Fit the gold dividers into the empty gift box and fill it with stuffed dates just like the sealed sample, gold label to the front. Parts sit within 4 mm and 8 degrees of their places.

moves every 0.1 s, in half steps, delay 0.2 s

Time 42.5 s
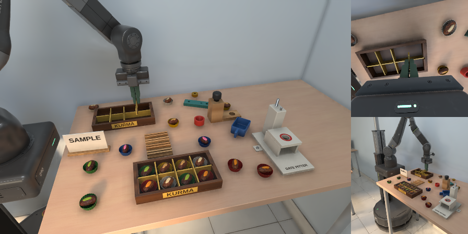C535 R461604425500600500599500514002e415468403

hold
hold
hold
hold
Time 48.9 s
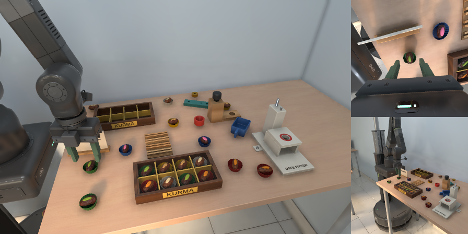C535 R436609356500600500600500499053e418461370

hold
R500502500
R498512501
R498522501500502500500
R500526500
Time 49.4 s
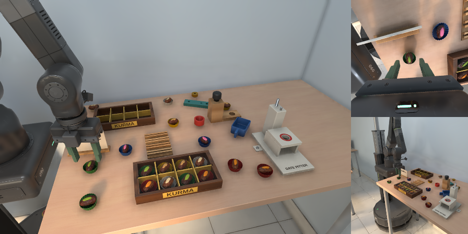C535 R436610356500600500600500499053e418461370

R500524500
R500518500
R498512501
R497506499
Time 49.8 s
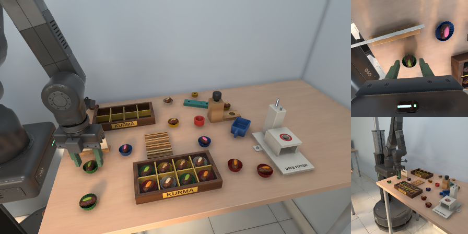C535 R436615356500600500600500498053e426466371

hold
R500500500
R500500500500500500486
hold
hold
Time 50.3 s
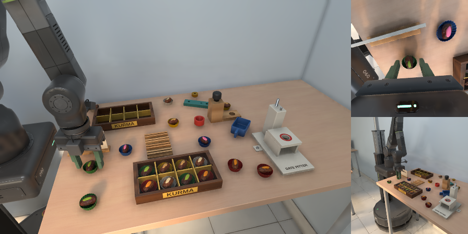C535 R436617356500600500600500498053e429467372

hold
hold
hold
hold
hold
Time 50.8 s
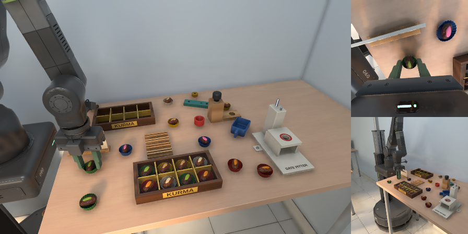C535 R436617356500600500600500498041e429467372

R498476501
R499448503
R497420508499502498500
R495406516500504500500
R493416531500508500500
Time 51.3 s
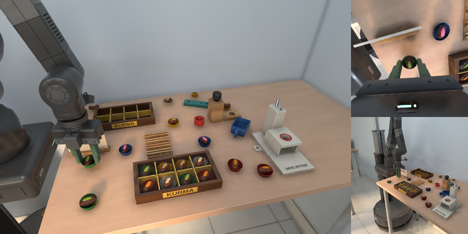C535 R436609357500600500600500497041e421463371

R493438547500512500500
R493466569500518500500
R490486589500522500500
R487496601501524502500
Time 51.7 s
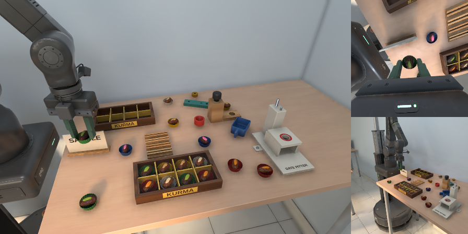C535 R435593365501600500599499490041e393453369

R487502606503526501500
R487510606503528501500
R487520606502528499500
R487530606502526499500
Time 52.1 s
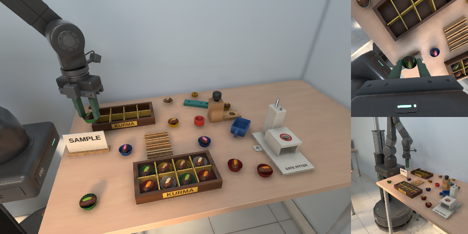C535 R432592387500600500596499471041e389453374

R488536603501524502500
R490540598501524502500
R490542589503522501500
R493540560503516501500
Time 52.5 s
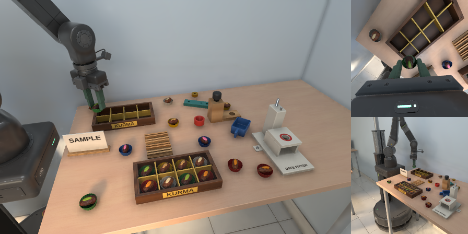C535 R430599410500600499588499453041e394456389

R496534531502510499500
R499520512
hold
hold
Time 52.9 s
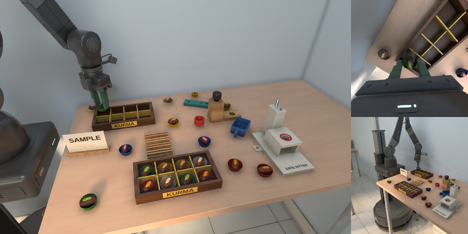C535 R429606421501600499583499444041e398462403

hold
R499500498
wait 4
R501500497
hold
hold
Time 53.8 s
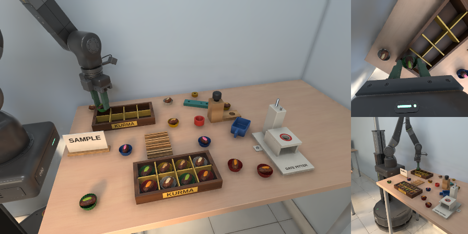C535 R429607421501600500583499444041e398462404

hold
R498508496500496500500
R500518496500494500500
R501522497500496500500
R500518500500498500512
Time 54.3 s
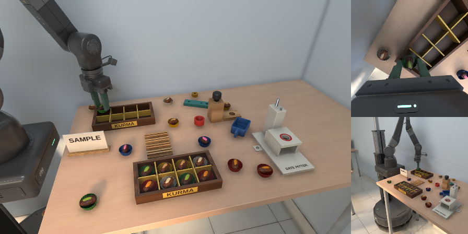C535 R429608421501600500584499446041e399463405

R499510498
hold
hold
hold
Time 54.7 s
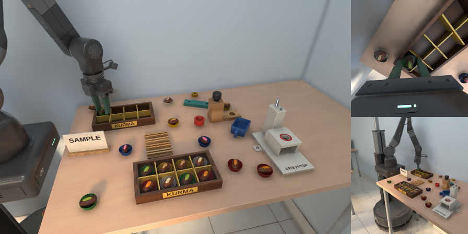C535 R429612421501600500585499447047e401465409

hold
R504484498
R514468497501504502500
R540470490501510502500
R567482485500518500500
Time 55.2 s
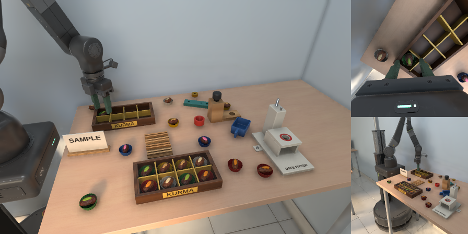C535 R430609421500600500585499447053e401465407

R588490483500522500500
R598496481500524500500
R602500479500526500500
R604500480499526498500
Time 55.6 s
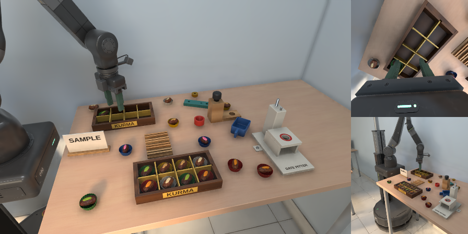C535 R445606418500600500576501436053e406464401

R604500480499526498500
R603498480499526498500
R601498481499526498500
R601500481501526497500
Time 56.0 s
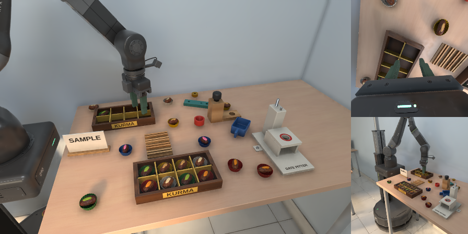C535 R468606413499600500562500422053e419469399

R596502481502524499500
R584504483500522500500
R557512488499514498500
R529518494499508498500
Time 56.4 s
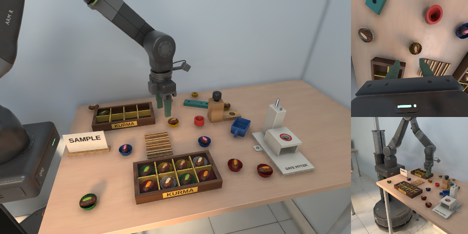C535 R490606409499600501546501411053e432475396

R510514497
hold
hold
hold
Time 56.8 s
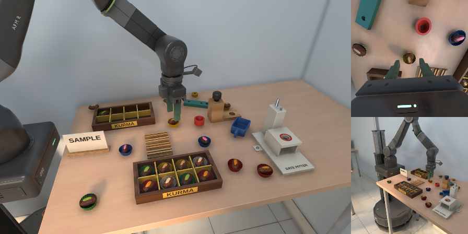C535 R496609408500600500541500409053e438480396

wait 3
R497498499
hold
R497498499
hold
hold
R497510499500496500500
R497522499500494500500
R497528499
